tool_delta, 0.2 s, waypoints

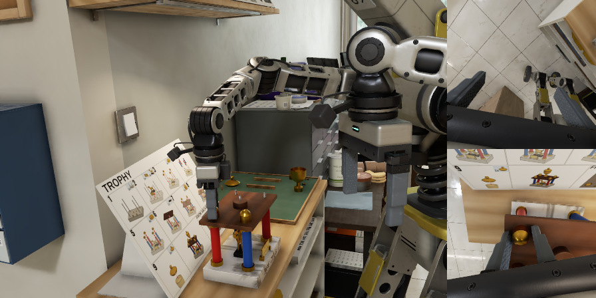R -47 367 860, 0 100 0, 9 0 100, 33. L 196 230 542, 0 100 0, -18 0 98, 110. Base. Camera 535, -2 25 97, 100 6 0

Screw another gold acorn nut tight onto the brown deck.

R500500501500500445500 L500500500 B500500500
